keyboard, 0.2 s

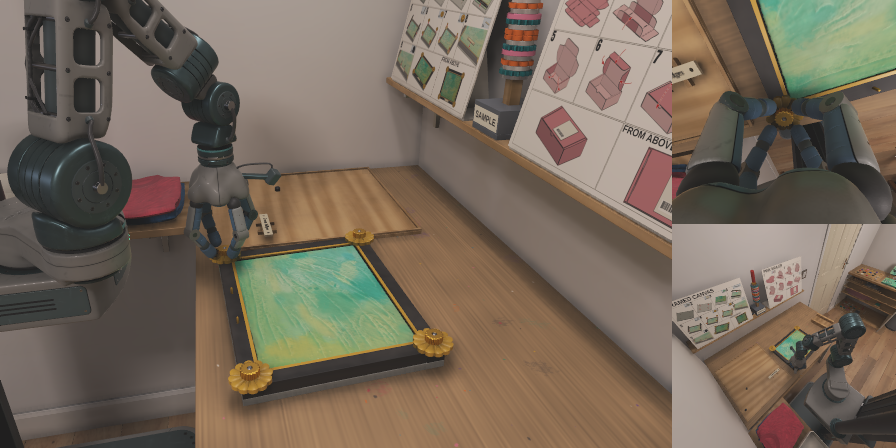R -203 461 862, 0 100 0, -74 0 -68, 35, tips 0 -27 157, 27 0 157, 0 27 158, -28 0 157. Base. Camera 520, 0 44 90, 100 -1 0

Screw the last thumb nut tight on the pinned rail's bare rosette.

> w1
